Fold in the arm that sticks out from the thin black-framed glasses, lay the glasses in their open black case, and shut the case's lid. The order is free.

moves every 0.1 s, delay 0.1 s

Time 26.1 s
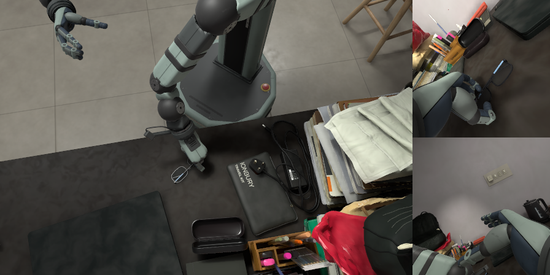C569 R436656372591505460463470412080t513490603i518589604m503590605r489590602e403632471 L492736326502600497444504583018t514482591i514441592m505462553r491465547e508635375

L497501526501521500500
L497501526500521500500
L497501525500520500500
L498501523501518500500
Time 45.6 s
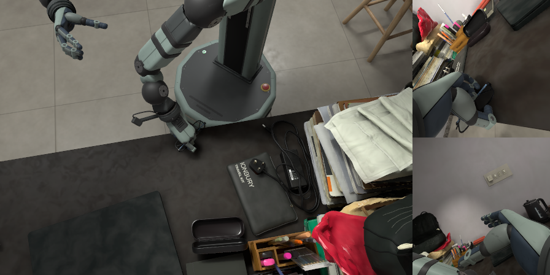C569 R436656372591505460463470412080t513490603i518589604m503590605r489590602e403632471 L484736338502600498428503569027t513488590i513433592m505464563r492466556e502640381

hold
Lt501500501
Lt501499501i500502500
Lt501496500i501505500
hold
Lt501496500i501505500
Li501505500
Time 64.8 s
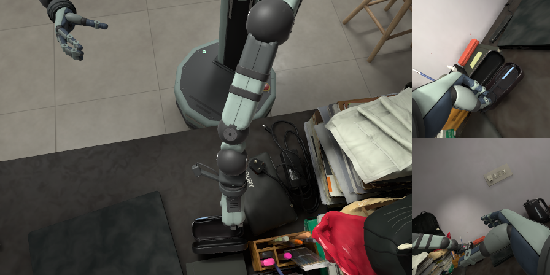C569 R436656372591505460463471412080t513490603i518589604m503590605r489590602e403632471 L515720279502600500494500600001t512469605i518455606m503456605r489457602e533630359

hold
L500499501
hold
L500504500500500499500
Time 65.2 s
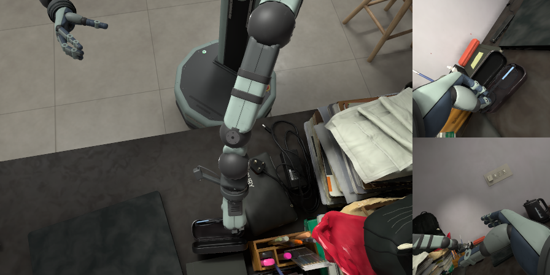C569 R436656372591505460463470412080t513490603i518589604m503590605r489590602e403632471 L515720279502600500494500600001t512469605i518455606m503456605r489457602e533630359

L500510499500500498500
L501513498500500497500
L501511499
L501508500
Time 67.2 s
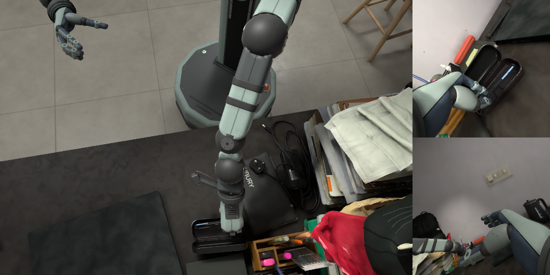C569 R436656372591505460463471412080t513490603i518589604m503590605r489590602e403632471 L515727278505600500494500600003t512470605i518454607m503456605r489457602e531637358

L501499499t500499499i500497500m500498500r500499500
L501497499t500498499i500497500m500498500r500499500
L501497500t501500499i500495499m500496500r500497500
L501496500t501504499i500489498m500493500r500493499
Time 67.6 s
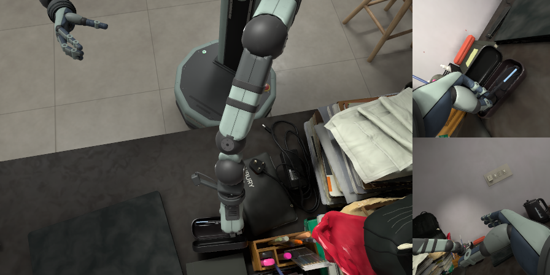C569 R436656372591505460463471412080t513490603i518589604m503590605r489590602e403632471 L515727277505600500494500600007t511473605i518454607m503453605r489456602e532637358

Lt501508499i500485498m500491501r500489500
Lt501509499m500489500r501491500
L500499502t500510500i500490500m500489500r501490500
Lt500506500r500490500
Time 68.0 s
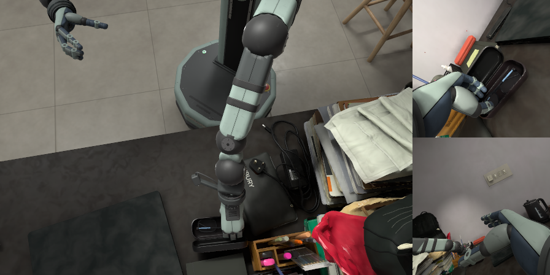C569 R436656372591505460463470412080t513490603i518589604m503590605r489590602e403632471 L515726277505600500494500600027t513481604i518440605m503443605r489445602e532637358

Li500498500
L501499502
hold
hold
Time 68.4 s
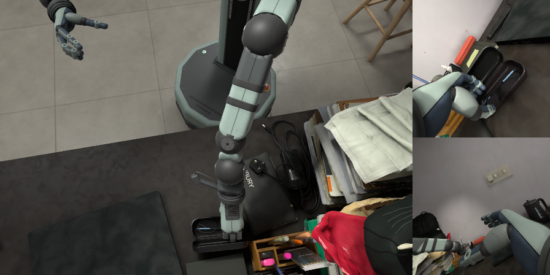C569 R436656372591505460463470412080t513490603i518589604m503590605r489590602e403632471 L515726277505600500494500600036t512485604i518436605m503437605r489437602e532637358

hold
L500490505t500504500i500496500m500496500r500496500
L498480509498500501500t500507500i500493500m500492500r500492500
L493473508494499501500t500510500i500490500m500490500r500490500
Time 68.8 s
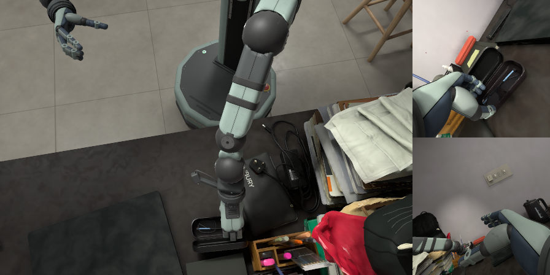C569 R436656372591505460463471412080t513490603i518589604m503590605r489590602e403632471 L515722279504600499494501600043t512488604i518433605m503433605r489433602e532632360

L489474506490499501500t500511500i500489500m500489500r500489500
L488477503488498501500t500512500i500489500m500489500r500489500
L489481501489498502500t500512500i500489500m500489500r500489500
L492487500492499502500t500511499m500489500r501492500
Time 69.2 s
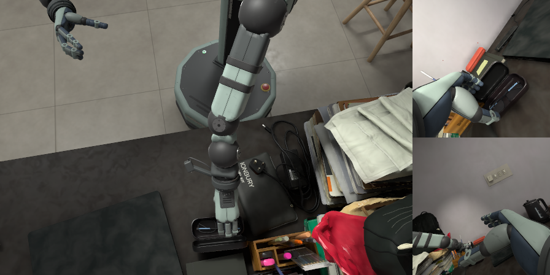C569 R436656372591505460463470412080t513490603i518589604m503590605r489590602e403632471 L510714280503599486492514599067t512500604i518421605m503421605r489420602e529626363

L495491500495500501500t500508499i500495500m500491500r501492500
L499495501497500500500i500495499
Lr500496500
hold
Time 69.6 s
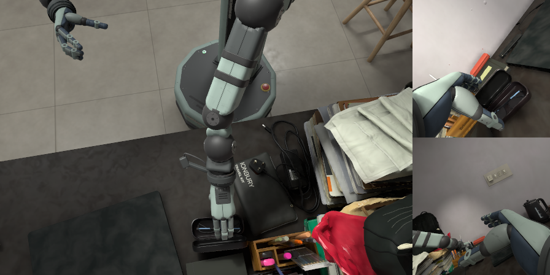C569 R436656372591505460463471412080t513490603i518589604m503590605r489590602e403632471 L508710280502598479492521597080t512510603i518412605m503411605r490411602e527624365

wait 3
Lt501503499i500496499m500498500
Lt501510495i500489494m500493496r500496498
Lt500516491i500483489m500487492r500492496
Lt499516488i500484488m501486490r500484490
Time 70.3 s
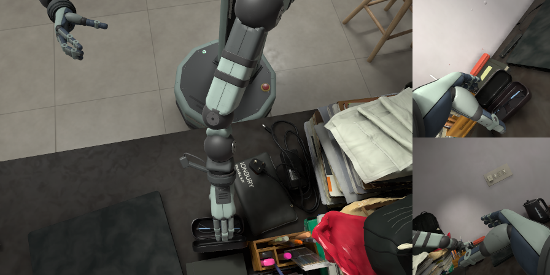C569 R436656372591505460463470412080t513490603i518589604m503590605r489590602e403632471 L508710279502598479492521597080t513519599i518402600m503404602r490406600e527624365

Lt500511491i500488490m501486490r500484488
Li500493493m500491493
Lt500503497i500497497r500494494
Li500499498m500498498
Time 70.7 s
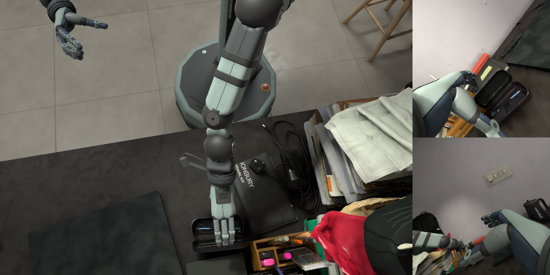C569 R436656372591505460463470412080t513490603i518589604m503590605r489590602e403632471 L508710279502598479492521597080t513530591i518390591m503391592r490391589e527624365

L500501500
L500509494498500500500
L501517488496500500500
L502523485495500499500
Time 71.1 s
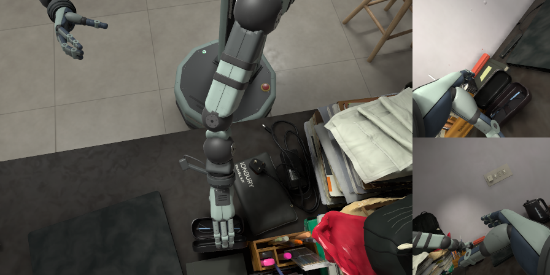C569 R436656372591505460463470412080t513490603i518589604m503590605r489590602e403632471 L508714277502597477492523597080t512531589i518390589m503389591r490389587e526629363

L501523485494500499500
L501523490
L501521494497500500500
L501519498
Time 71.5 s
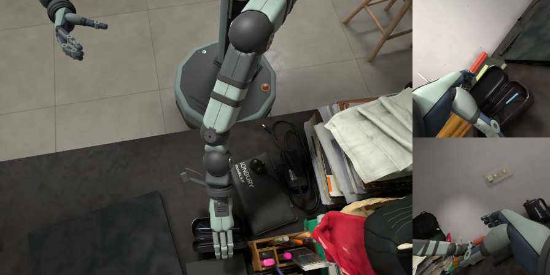C569 R436656372591505460463471412080t513490603i518589604m503590605r489590602e403632471 L508724272503596472492529595080t512531589i518390589m503389591r490389587e525640361

L501516500
L501509501
hold
hold
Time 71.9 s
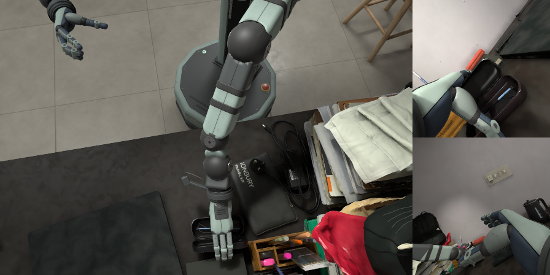C569 R436656372591505460463471412080t513490603i518589604m503590605r489590602e403632471 L508728271503596471492529595080t512531589i518390589m503389591r490389587e525645360

L501498501t500499501i500502502m500502501r500502502
L501497501t500495504i500505505m500505504r500505505
L500496503499500500500t500492507i500508507m500508507r500508507
L500495505497500500500t500490508i500504503m500510508r500510508
L500494508494500500500t500492506i500497497m500511508r500511507
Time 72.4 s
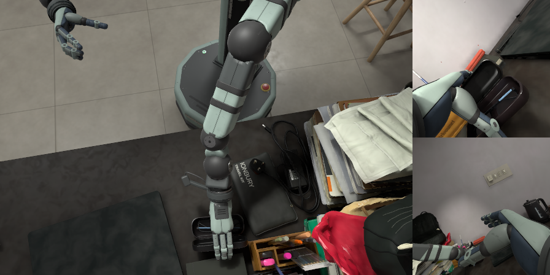C569 R436656372591505460463471412080t513490603i518589604m503590605r489590602e403632471 L508728272503595470492530595080t512527593i518394593m503394595r490394592e525644360

L500494510492500500500t500494504m500512507r500511507
L500495512490500499500t500496502m500512505r500512505
L499496512489500499500t500495502m500511503r500499499
L500498512488500499500t500505497m500511501r500497498
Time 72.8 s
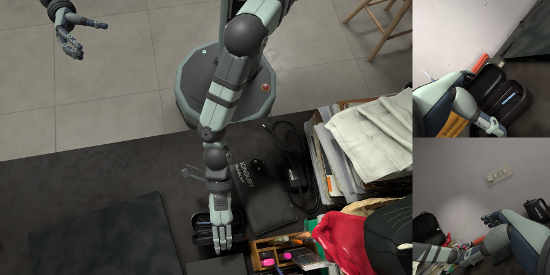C569 R436656372591505460463470412080t513490603i518589604m503590605r489590602e403632471 L508725275503592460492540591080t513519599i518391590m504408604r490406600e522641362

L500499512488500499500t500508495m500502501r500498499
L500501511490500499500t500493502i499505503m500503501
L500502509492500499500t501476508i499511507m500506501r500503501
L500501508495500500500t501466508i499515508m500511500r500504502
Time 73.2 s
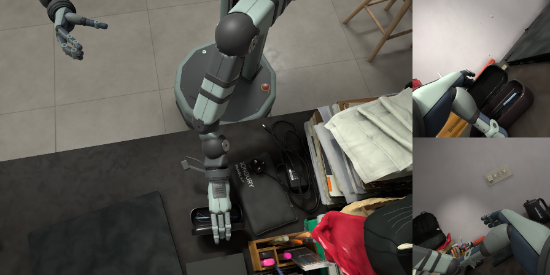C569 R436656372591505460463471412080t513490603i518589604m503590605r489590602e403632471 L507725279505583445493555583080t512519598i518393592m504415605r490405599e517645365

L500502507497500500500t501474505i500512506m500511500
L500501506499500500500t500479500i500511504m500509499r500503501
L501501505501500500500t500484499i500510504m500506499r500503501
Lt500490499m500504499
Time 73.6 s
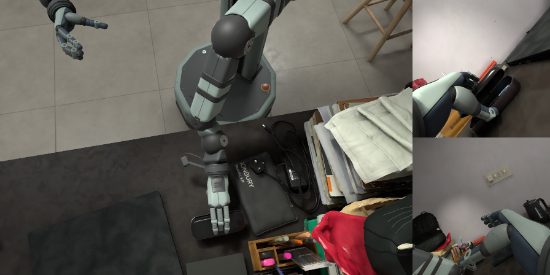C569 R436656372591505460463471412080t513490603i518589604m503590605r489590602e403632471 L507726282505581442493558581055t513486605i517409600m504428605r490409601e516646366

Lt501486499i500513506m500503500r500508502
Lt501489497i500520505m500501500
Lt500500499i500516503m500498500r500504501
Lt499517501i501509500m500501501r500516500
